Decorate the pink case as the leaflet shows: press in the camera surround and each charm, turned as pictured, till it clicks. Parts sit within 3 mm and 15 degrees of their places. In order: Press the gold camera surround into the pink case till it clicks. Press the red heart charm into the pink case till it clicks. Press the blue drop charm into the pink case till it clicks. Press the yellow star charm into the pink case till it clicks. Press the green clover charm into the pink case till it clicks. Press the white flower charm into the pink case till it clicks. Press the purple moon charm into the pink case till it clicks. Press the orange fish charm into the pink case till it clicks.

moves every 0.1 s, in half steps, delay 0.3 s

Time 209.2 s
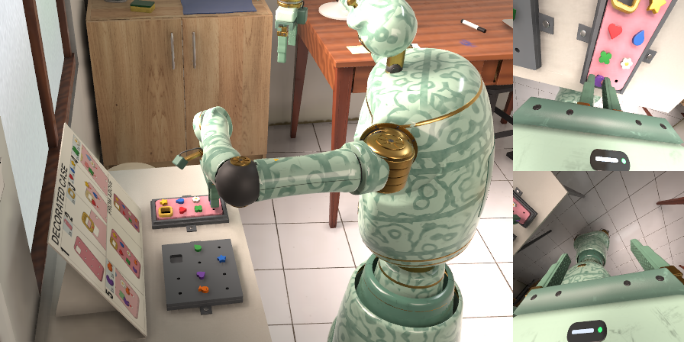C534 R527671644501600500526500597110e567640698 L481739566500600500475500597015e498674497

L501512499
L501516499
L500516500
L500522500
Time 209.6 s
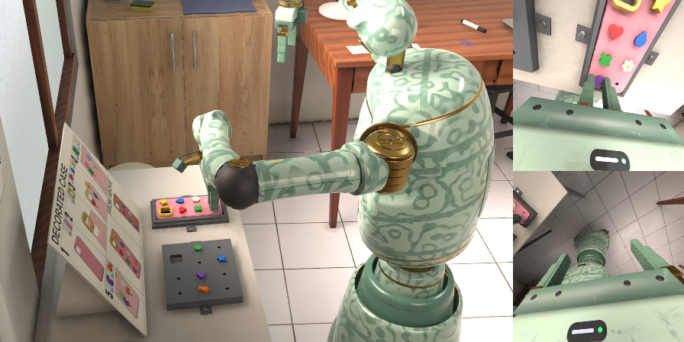C534 R527671644501600500526500597110e567640698 L481742566501600500475500597015e498676497

L500522500
hold
L499514499
L499508499
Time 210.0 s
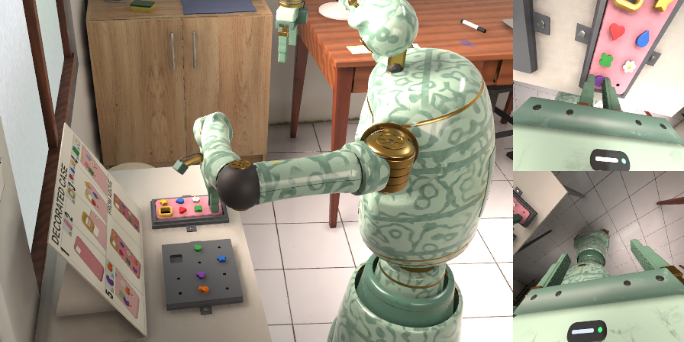C534 R527671643501600500525500597110e567640698 L481742566500600500475500597015e498676498

L499502499
L500496500
hold
hold
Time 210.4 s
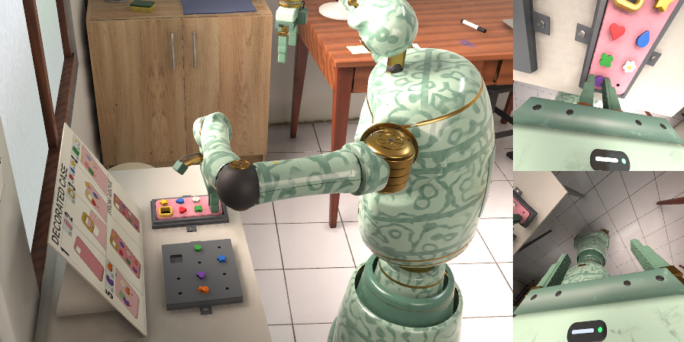C534 R527671644501600500526500597110e567640699 L481742566501600500475500597015e498676497

hold
hold
L500500500501500501515
hold
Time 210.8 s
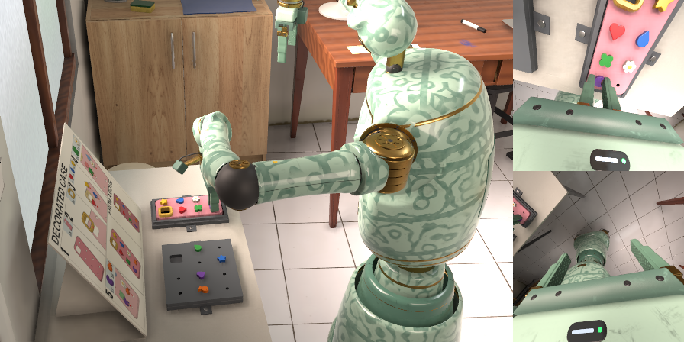C534 R527671644501600500526500597110e567640698 L481742566501600500475500597015e498676497

hold
hold
L501496499
L501486499
L501476496500498500500
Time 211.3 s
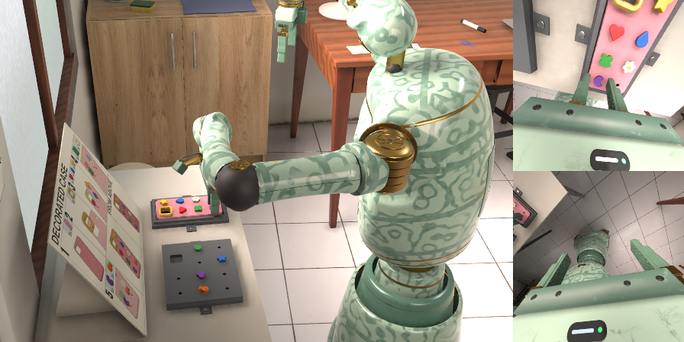C534 R527671644501600500526500597110e567640698 L481742566500600501475499597030e498676497

L500472473500488500500
L500472449500476500500
L499482429500468500500
L499492421499466499500
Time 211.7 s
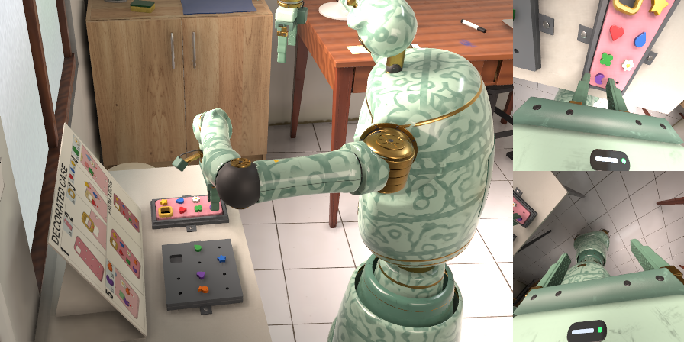C534 R527671644501600500526500597110e567640698 L481738564500600501471499596030e499673495

L499498421499466499500
L499500421500466500500
L500500419500466500500
L499498418499466499500
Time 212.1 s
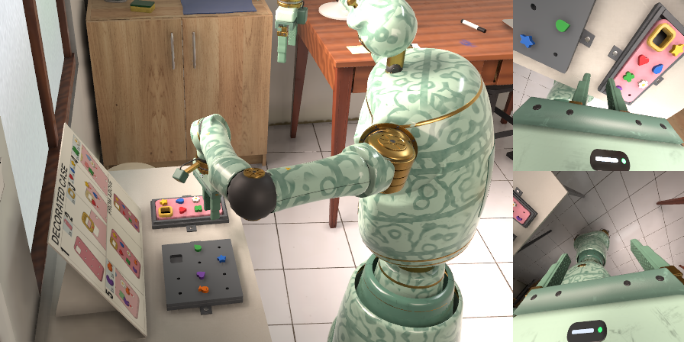C534 R527671644501600500526500597110e567640698 L481736546500600501446499584030e506671481

L499500418499466499500
L500500419499466501500
L499500421499466501500
L499498421500466500500
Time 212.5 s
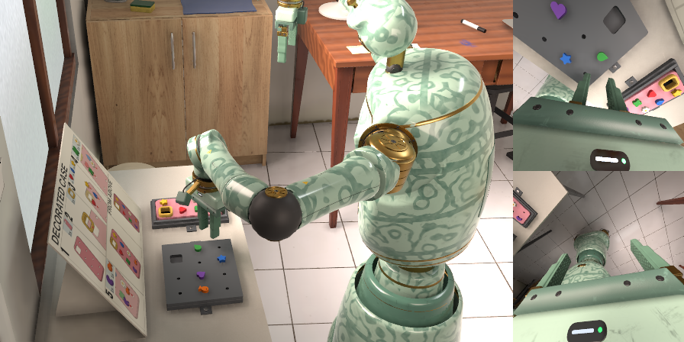C534 R527671644501600500526500597110e567640698 L480736530500600501428500570030e517672468

L497498419500466500500
L499500418499466499500
L499502421499466499500
L499506426499468501500
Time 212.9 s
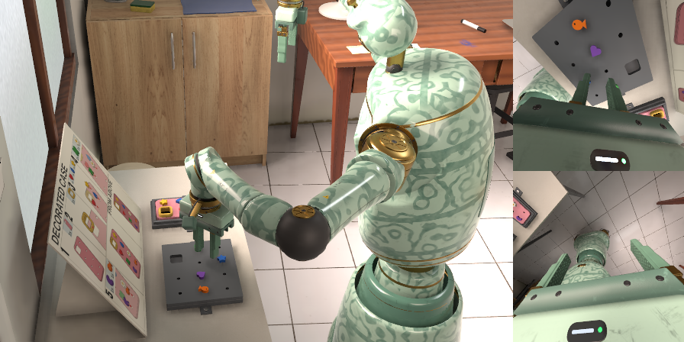C534 R527671644501600500526500597110e567640698 L480736513499600501413499549030e528675459

L500514443499476501500
L500518465500484500500
L499512483
hold
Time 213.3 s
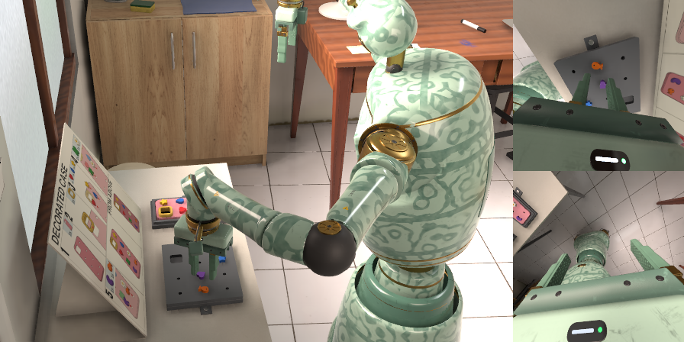C534 R527671643501600500526500597110e567640698 L480737497499600501404499528030e537677453

hold
L501500501
hold
L501508501499500499500
L503516503
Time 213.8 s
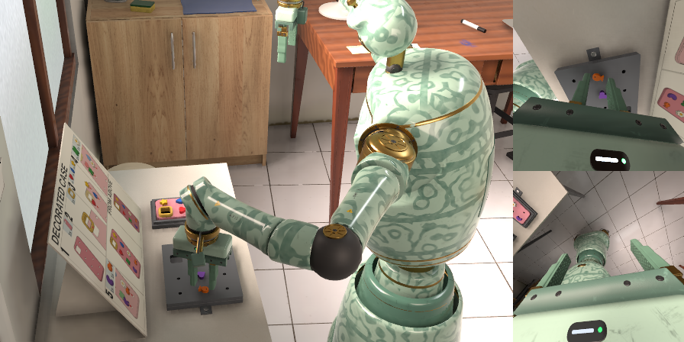C534 R527671644501600500526500597110e567640698 L480739495499600501403499525030e538678453

L501518501
L501514501
hold
hold
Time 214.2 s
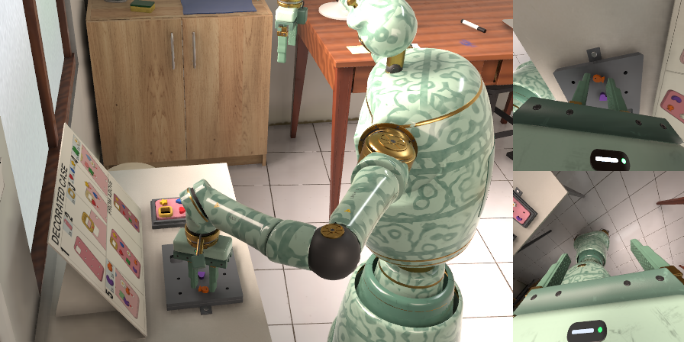C534 R527671644501600500526500597110e567640698 L480742496500600500403500525030e538678453

L500500500
L501500499500502500470
hold
hold
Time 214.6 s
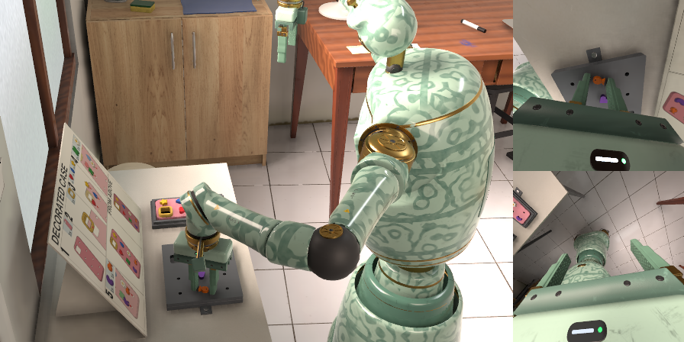C534 R527671644501600500526500597110e567640698 L480743496500600500403500525027e538678453

hold
L500492500
L500480500
L501470514500506500500
L501464541500520500500
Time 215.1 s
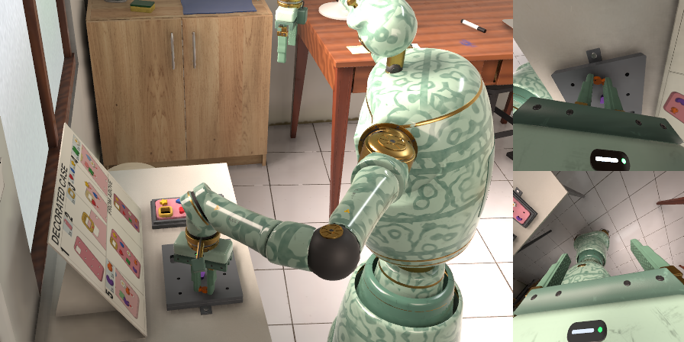C534 R527671644501600500526500597110e567640698 L480743496500600500403500526019e538678453

L499470567499530499500
L500484584499534499500e449482529
L502496591500536500500e444480538
L502500591501536501500
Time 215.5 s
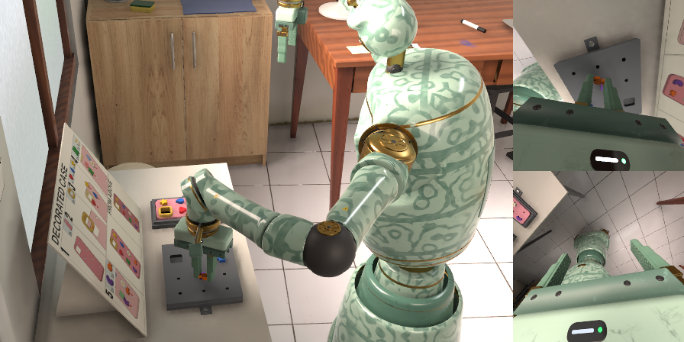C534 R527671644501600500526500597110e567640698 L480736506500600499409501541019e533676456

L500500592501536501500
L500500592501536499500
L500500592501536499500
L500500592501536501500
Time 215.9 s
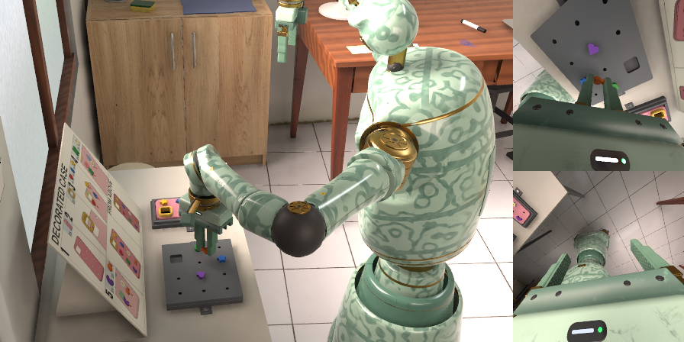C534 R527671643501600500526500597110e568639698 L480736524500600499421500562019e520673465

L502498593501538501500
L500498592500536500500
L500500592500536500500e454492575
L500500592503536500500
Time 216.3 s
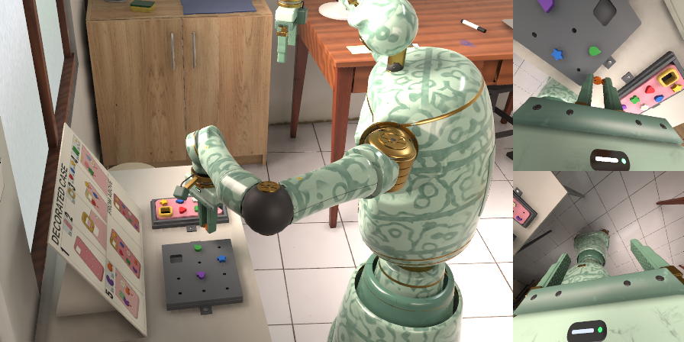C534 R527671644501600500526500597110e568639698 L480736544500600499441501581019e508672479

L500500592503536500500
L502500591501536501500
L502508575501530501500
L500518551500522500500
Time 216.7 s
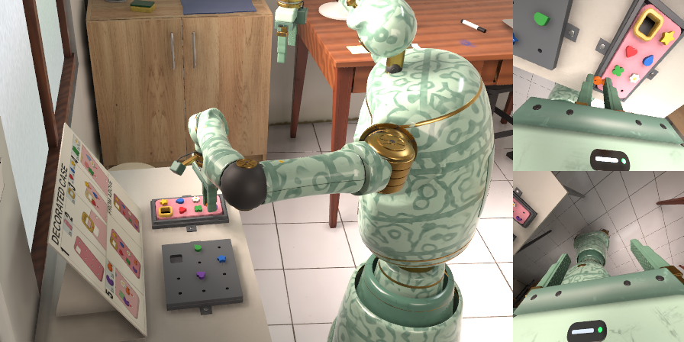C534 R527671644501600500526500597110e567640698 L479736564501600499466501594019e499671496

L500518527500512500500
L500508508501504501500
L501500501
hold
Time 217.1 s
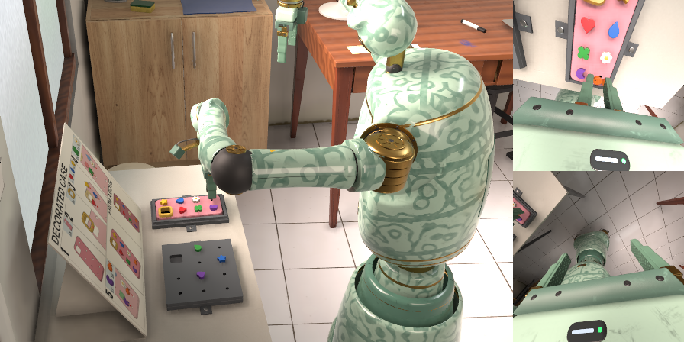C534 R527671644501600500526500597110e567640698 L479739576500600499482501598019e495674507

hold
L501504499
L504508498
L504510498
L501510499
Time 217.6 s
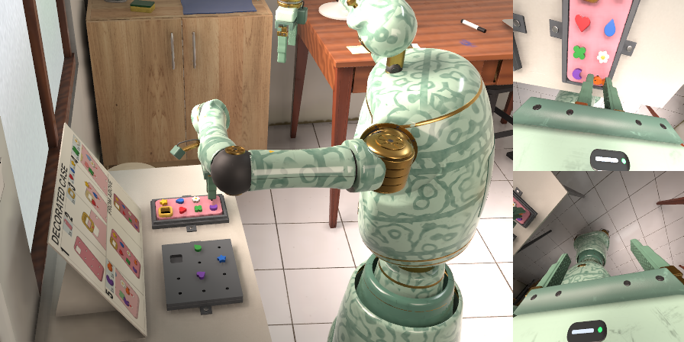C534 R527671644501600500526500597110e567640698 L479740576500600500482500598019e495674507

L501512499
L501514499
L500516500
L501520499
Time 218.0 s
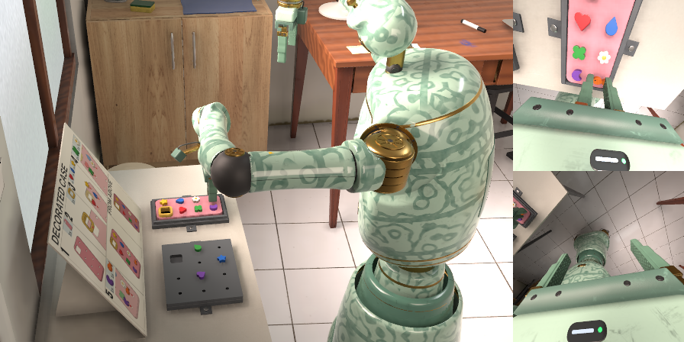C534 R527671644501600500526500597110e567640698 L479742576500600499482500598019e495676507

L501520499
hold
L501514499
L501508499
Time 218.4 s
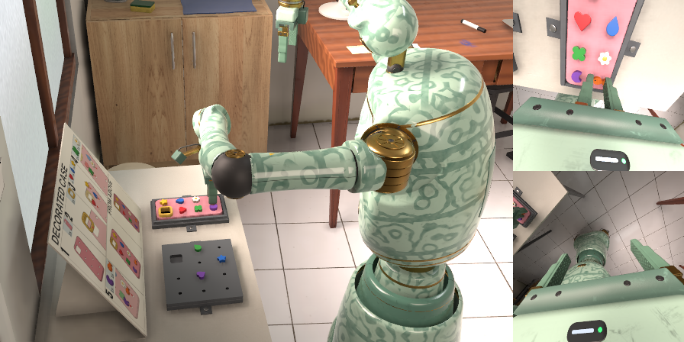C534 R527671644501600500526500597110e567640698 L480742576499600500482500598019e495676507

L501500499
L501496501
L501494501
hold
hold
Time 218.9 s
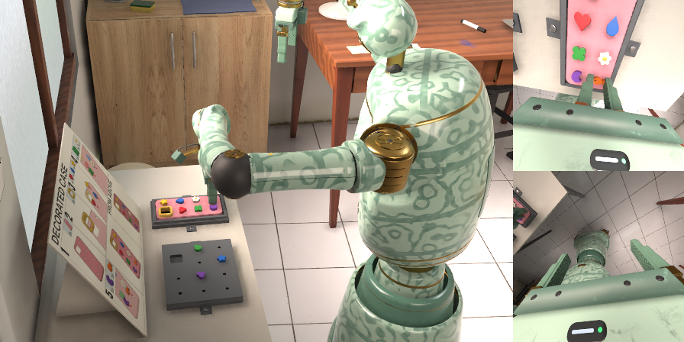C534 R527671644501600500526500597110e567640698 L480742576500600500482500598019e495676507

hold
L500500500
L500502500500500500510
L500502500500500500506
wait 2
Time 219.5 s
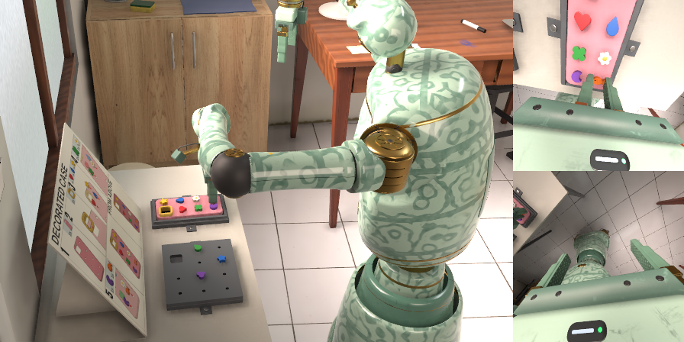C534 R527671644501600500526500597110e567640698 L479742576500600499482501598027e495676507

L503498500
L501486499
L501472499500500500540
L500458500500500500540
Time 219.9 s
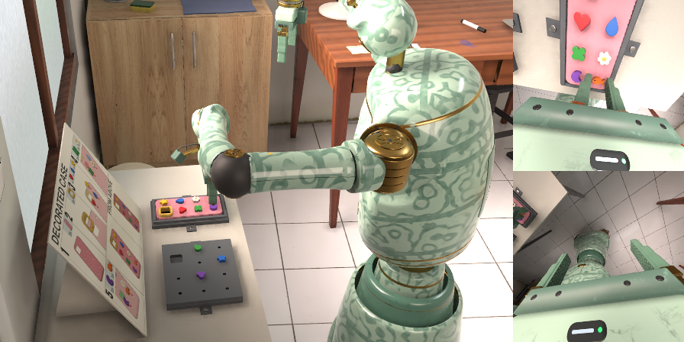C534 R527671644501600500526500597110e567640698 L480742576500600499482501598025e495676507

L496446499500500500540
L490440496500500500526
L484442497
L486456498
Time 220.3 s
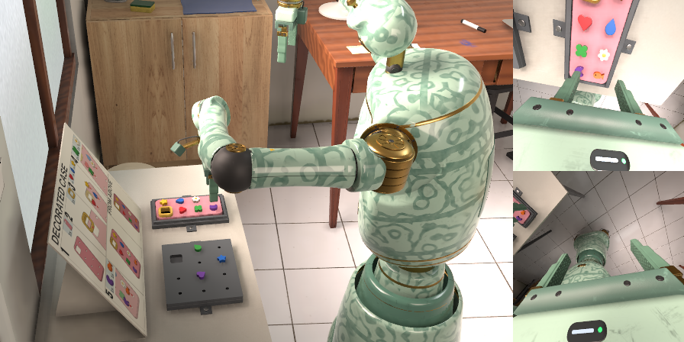C534 R527671644501600500526500597110e567640698 L479734576500600500482500598073e496670506

L490470499
L496484499
L499494499
hold
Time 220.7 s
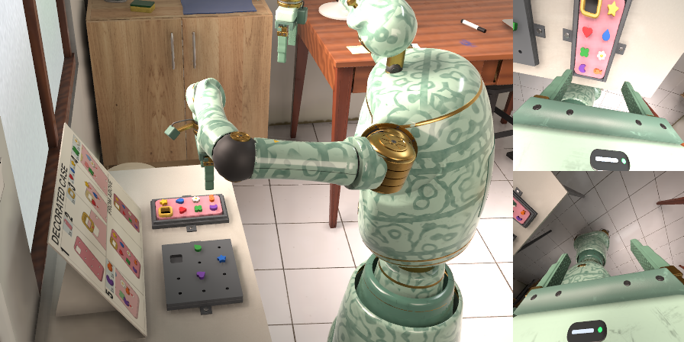C534 R527671644501600500526500597110e567640698 L476724575500600500482500598090e496665507

hold
hold
hold
hold
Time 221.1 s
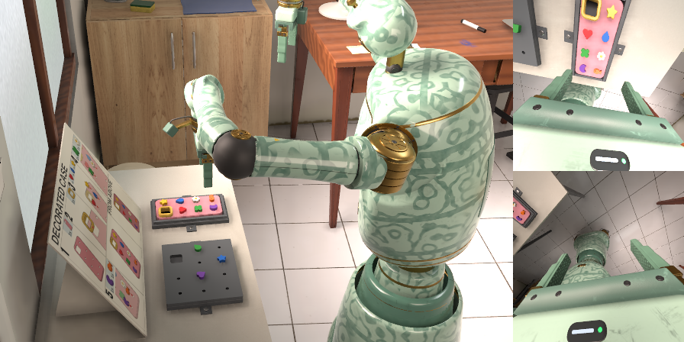C534 R527671644501600500526500597110e567640698 L476723575500600500483500598090e496665507

hold
hold
hold
hold
